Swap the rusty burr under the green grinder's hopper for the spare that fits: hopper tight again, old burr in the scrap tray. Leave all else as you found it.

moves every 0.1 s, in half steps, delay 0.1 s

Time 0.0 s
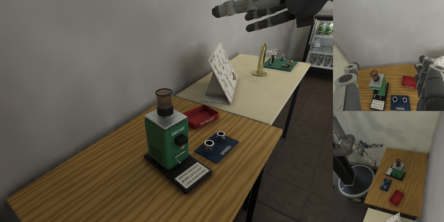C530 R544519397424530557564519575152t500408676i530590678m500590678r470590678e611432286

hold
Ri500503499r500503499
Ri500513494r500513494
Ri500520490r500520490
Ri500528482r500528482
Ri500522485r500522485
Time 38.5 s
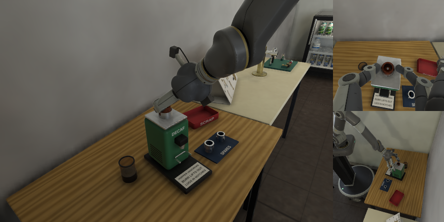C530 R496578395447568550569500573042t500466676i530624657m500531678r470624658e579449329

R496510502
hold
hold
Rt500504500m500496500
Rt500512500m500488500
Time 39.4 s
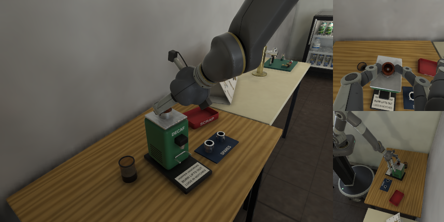C530 R496579395447568550569500573032t500470676i530624658m500526678r470624658e579450330

Rt500528489i500492506m500461482r500493506
Rt500527489m500462482r500491507
Rt500527488i500490508m500462481r500491507
Rt500528488i500495504m500460480r500492506
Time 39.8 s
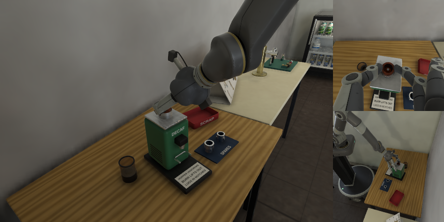C530 R496579395447568550569500573027t500473675i530612668m500523677r470615665e578450330

Ri500497502r500492505
Rr500493505
Rr500494504
Ri500498501r500494503
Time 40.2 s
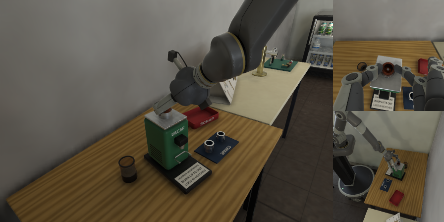C530 R496579395447568550569500573027t500473675i530608670m500523677r470607671e578450330

R502496500i500497502r500499501
R502490500i500497502r500499501
R502480500i500497502r500498501
R502466500i500499501r500502499
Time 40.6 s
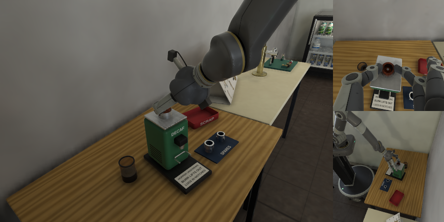C530 R496578395447569550569500573027t500473675i530605672m500523677r470604673e579449329

R504448500
R507432507i500501499r500501499
R521436536i500502498r500500499
R537458563500500498500
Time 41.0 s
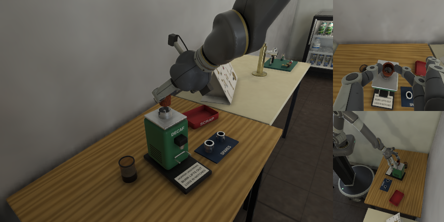C530 R498566398447568551569500572027t500473675i530605672m500523677r470604672e585444324

R543496586i500498501r500497502
R547522592500500498500i500494503r500493504
R547544588
R544558582500500498500i500495502r500498501
